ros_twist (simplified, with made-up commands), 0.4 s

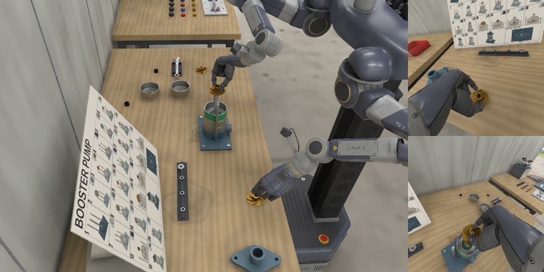R 455 -2 234, 33 21 -92, 55 -84 0, 9, tips 16 30 124, 15 63 125, 7 45 63, -11 43 56, -22 42 51. L 339 314 55, 22 -33 -92, -82 -57 1, 19, tips 15 -23 125, 15 -70 125, 6 -44 74, -10 -40 66, -21 -39 59. Base. Camera 586 985 959, -6 -71 -70, -100 7 2

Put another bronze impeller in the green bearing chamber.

right_twist: {linear: {x: 0.001, y: 0.000, z: -0.049}, angular: {x: 0.00, y: 0.00, z: 0.00}}
right_gripper: {position: 0.000}
right_thumb: {thumb_x: 0.000, thumb_y: 0.000, thumb_z: 0.000}
right_index: {index_x: 0.000, index_y: 0.000, index_z: 0.000}
right_middle: {middle_x: 0.000, middle_y: 0.000, middle_z: 0.000}
right_ring: {ring_x: 0.000, ring_y: 0.000, ring_z: 0.000}
right_little: {little_x: 0.000, little_y: 0.000, little_z: 0.000}
left_twist: {linear: {x: 0.000, y: 0.000, z: 0.000}, angular: {x: 0.00, y: 0.00, z: 0.00}}
left_gripper: {position: 0.019}
left_thumb: {thumb_x: 0.000, thumb_y: 0.000, thumb_z: 0.000}
left_index: {index_x: 0.000, index_y: 0.000, index_z: 0.000}
left_middle: {middle_x: 0.000, middle_y: 0.000, middle_z: 0.000}
left_ring: {ring_x: 0.000, ring_y: 0.000, ring_z: 0.000}
left_little: {little_x: 0.000, little_y: 0.000, little_z: 0.000}
cmd_vel: {linear: {x: 0.000, y: 0.000}, angular: {z: 0.000}}
